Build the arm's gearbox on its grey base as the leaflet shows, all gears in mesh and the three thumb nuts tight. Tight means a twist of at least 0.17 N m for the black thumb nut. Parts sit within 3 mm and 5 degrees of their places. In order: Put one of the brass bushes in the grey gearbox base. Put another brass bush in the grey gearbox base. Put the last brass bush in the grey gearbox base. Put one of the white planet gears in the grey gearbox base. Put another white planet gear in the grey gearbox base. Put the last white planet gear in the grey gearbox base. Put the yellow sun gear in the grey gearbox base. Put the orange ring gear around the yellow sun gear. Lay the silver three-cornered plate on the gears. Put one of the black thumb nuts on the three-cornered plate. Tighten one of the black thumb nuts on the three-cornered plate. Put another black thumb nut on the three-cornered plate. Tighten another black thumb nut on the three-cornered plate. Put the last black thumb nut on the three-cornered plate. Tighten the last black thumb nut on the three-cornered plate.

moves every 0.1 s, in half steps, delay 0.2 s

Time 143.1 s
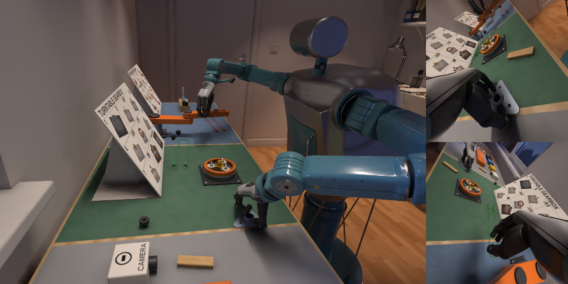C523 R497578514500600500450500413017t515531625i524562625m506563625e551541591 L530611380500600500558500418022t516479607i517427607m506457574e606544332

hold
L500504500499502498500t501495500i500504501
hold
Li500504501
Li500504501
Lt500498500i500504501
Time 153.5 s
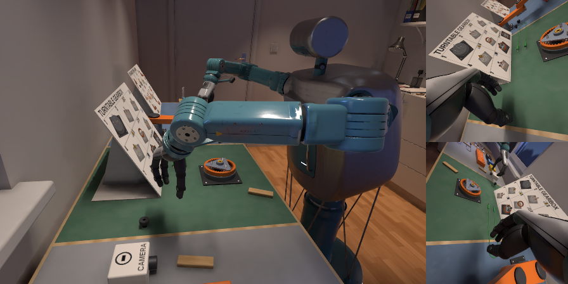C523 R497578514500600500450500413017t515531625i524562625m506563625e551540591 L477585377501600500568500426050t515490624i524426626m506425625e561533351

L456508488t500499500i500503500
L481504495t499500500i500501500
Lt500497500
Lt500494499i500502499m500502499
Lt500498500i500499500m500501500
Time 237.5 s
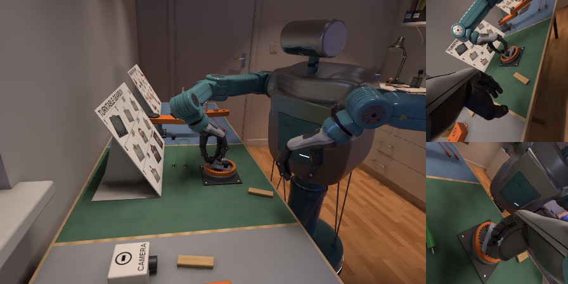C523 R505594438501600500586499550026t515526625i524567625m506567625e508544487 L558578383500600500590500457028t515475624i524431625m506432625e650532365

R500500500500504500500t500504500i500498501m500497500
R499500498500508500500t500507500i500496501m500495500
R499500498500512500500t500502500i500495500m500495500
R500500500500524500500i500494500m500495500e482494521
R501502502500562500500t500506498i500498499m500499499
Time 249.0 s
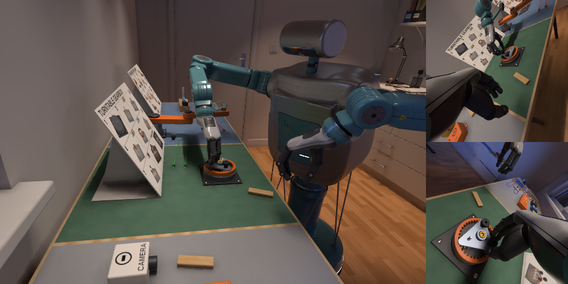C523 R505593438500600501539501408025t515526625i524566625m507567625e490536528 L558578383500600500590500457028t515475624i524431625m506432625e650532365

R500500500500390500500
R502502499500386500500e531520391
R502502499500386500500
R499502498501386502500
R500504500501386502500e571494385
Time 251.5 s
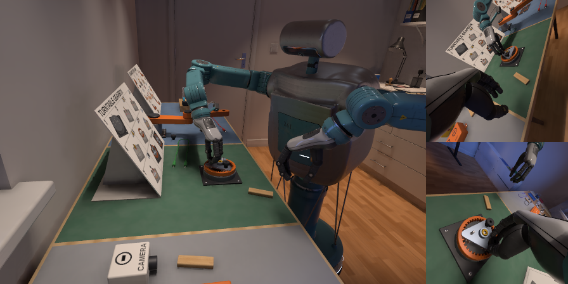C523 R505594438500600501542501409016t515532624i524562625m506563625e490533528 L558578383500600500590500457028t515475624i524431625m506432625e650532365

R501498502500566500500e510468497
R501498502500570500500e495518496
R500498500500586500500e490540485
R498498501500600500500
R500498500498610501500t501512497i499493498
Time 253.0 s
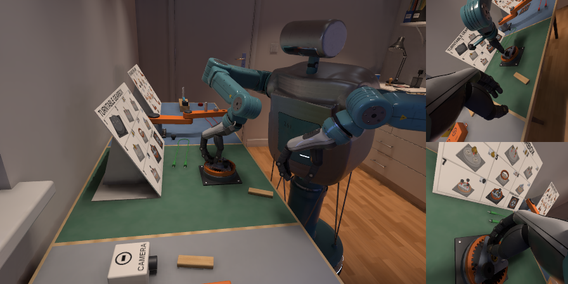C523 R505594437500600500426501568016t515530625i524561625m506562625e508532489 L558578383500600500590500457028t515475624i524431625m506432625e650532365

hold
hold
R499498503500494500500t500509498i499497499m500496499
R499498503500484500500t500501500i500499500m500499500e498480505
R498496501500446500500t500499500i500501500m500501500e496444521
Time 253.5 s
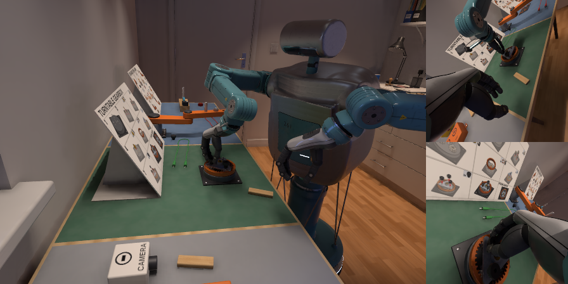C523 R505594437500600500438500578016t516530625i524561625m506561625e509535487 L558578383500600500590500457028t515475624i524431625m506432625e650532365

R498496501500408500500t500499500i500502500m500502500e484434541
R499496503500390500500t499498500i500502500m500502500
R501496502500386500500t499498500i500503500m500503500
R500498500500386500500t499497500i500503500m500503500
R500498500500386500500i500501500
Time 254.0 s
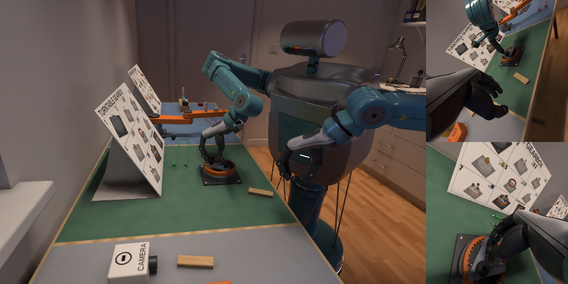C523 R505594438500600500406500534021t516528625i524564625m507563626e506525494 L558578383500600500590500457028t515475624i524431625m506432625e650532365

R500500500499386498500t500499499i500501500m500502500
R500500500499388498500t500501499e464504600
R501500502499390498500
R500498500499392498500
R498500501499404498500e488512557
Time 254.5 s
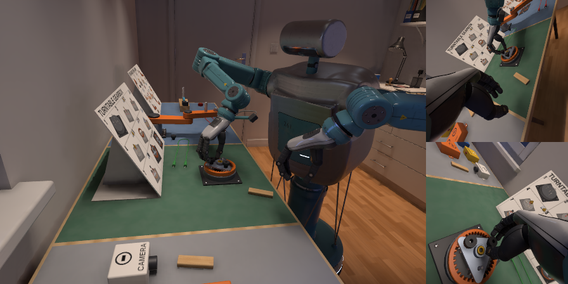C523 R505594438500600501423500436026t516526625i524566625m507567626e495523517 L558578383500600500590500457028t515475624i524431625m506432625e650532365

R497500499499418498500
R499498498499426498500
R497500499499428498500
R497500499499428498500e491540500
R497502499500426500500
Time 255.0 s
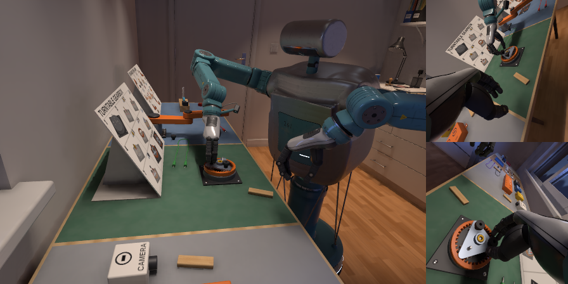C523 R505594438500600501495501400026t516526624i524566625m507567626e492526530 L558578383500600500590500457028t515475624i524431625m506432625e650532365

R499500498498416501500
R502500499500404500500e501552449
R502500499500396500500
R502500499500390500500
R500502500500386500500e533518390
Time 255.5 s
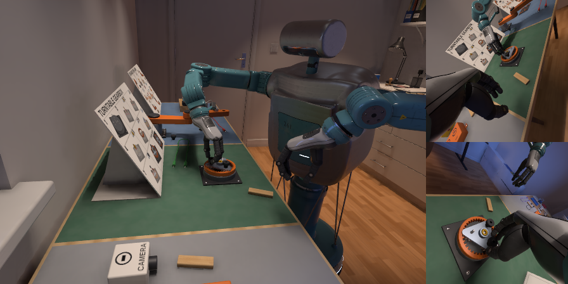C523 R505594438500600501563501422025t516526624i524566625m507567626e490539525 L558578383500600500590500457028t515475624i524431625m506432625e650532365

R500502500500384500500
R500502500501386502500
R500504500502386503500e572494387
R500502500502410503500
R500498500502454503500
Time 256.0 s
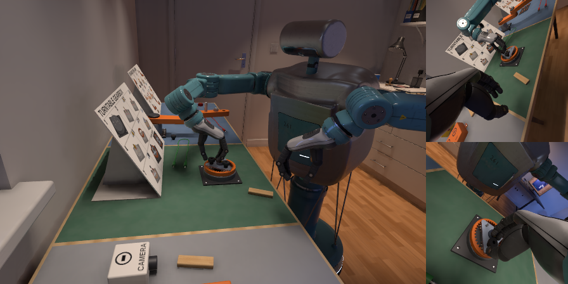C523 R505594438501600499599499512025t516526624i524566625m507567626e500545498 L558578383500600500590500457028t515475624i524431625m506432625e650532365

R498500501
hold
hold
R500500500501502502500t500503500i500498500m500496500
R500500500500506500500t500505500i500496500m500494500
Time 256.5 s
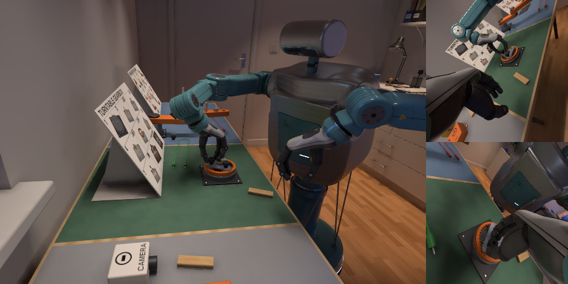C523 R505594438501600500587499550026t516526624i524566625m507567626e508544487 L558578383500600500590500457028t515475624i524431625m506432625e650532365

R500500500500514500500i500496500m500494500
R500500500500526500500t500499500i500495500m500495500
R500502500500562500500t500503499i499500500m500498499
R498502501500598500500t501509498i499499499m500496498e439500596
R497500502500618500500t501514496i499497498m499495497
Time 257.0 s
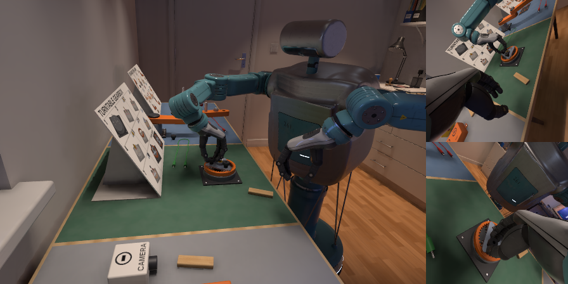C523 R505594438500600500591500541019t515528625i524562625m507562626e506544489 L558578383500600500590500457028t515475624i524431625m506432625e650532365

R499498503500624500500t502513496i499495498m499494497e444490630
R499498503497626499500t502512497m499492497
R501498502497622499500e473466609
R500498500497606499500i499494499e489446579
R500498500497590499500
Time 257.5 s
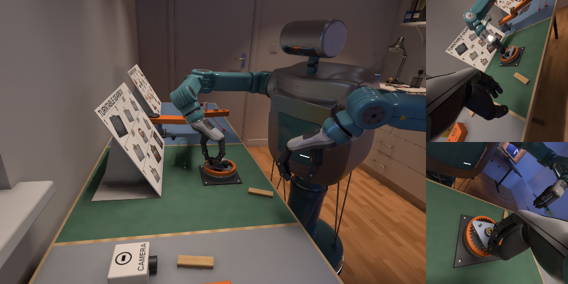C523 R505594438499600501584502445016t515531624i523562625m506562625e492542517 L558578383500600500590500457028t515475624i524431625m506432625e650532365

R500498500499582498500e509428532
R499498503499576498500
R499498503497570499500
R501500502500566500500e508472498
R501500502500570500500e497512495
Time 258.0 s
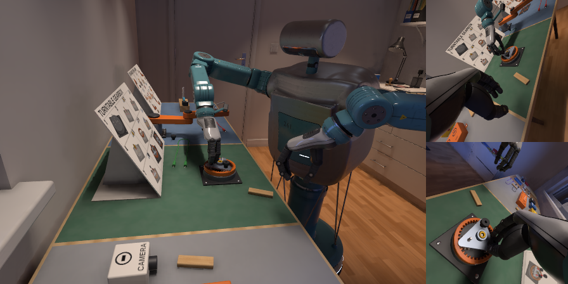C523 R505594438500600501516501401016t515531624i523562625m506562626e492526529 L558578383500600500590500457028t515475624i524431625m506432625e650532365

R501500502501584502500e490542483
R498498501501598502500
R498500501500610500500
R498498501499620503500e525490406
R498498501501624502500
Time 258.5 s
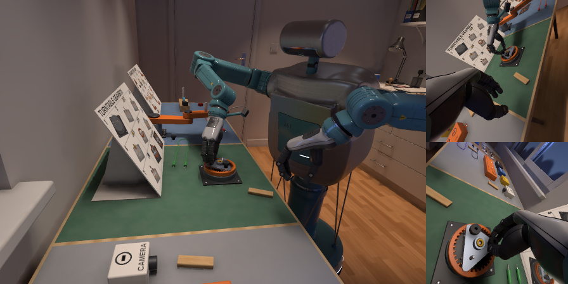C523 R505594438501600501448501415016t515532624i524563625m506562626e492527525 L558578383500600500590500457028t515475624i524431625m506432625e650532365

R498500501501624502500e544498393
R500500500501624502500e551498398
R501498502501624502500
R500498500501622502500
R499498503503618501500
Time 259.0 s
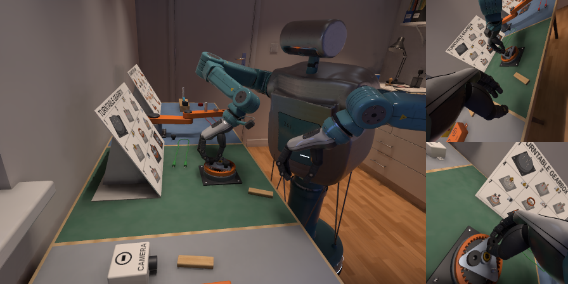C523 R505594437501600499400501508016t516530624i523562625m506561625e501527500 L558578383500600500590500457028t515475624i524431625m506432625e650532365

R501498502503582501500
R501498502501536502500
hold
Rt499512496m500494497
hold
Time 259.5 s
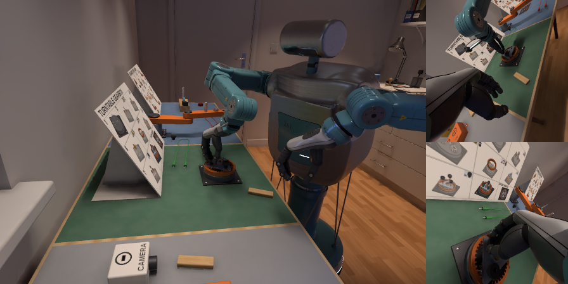C523 R505594437500600500438500578016t516530624i523562625m506561625e509534487 L558578383500600500590500457028t515475624i524431625m506432625e650532365

R499498503500496500500t499507498i500497499m500497499
R499498503500492500500t500501500i500499500m500499500
R500498500500474500500t500499500i500501500m500501500e495480512
R500496500498434501500t500499500i500502500m500502500e492442527
R498496501500400500500t499499500i500502500m500503500e481434547
R498496501499388498500t500498500i500502500m500503500
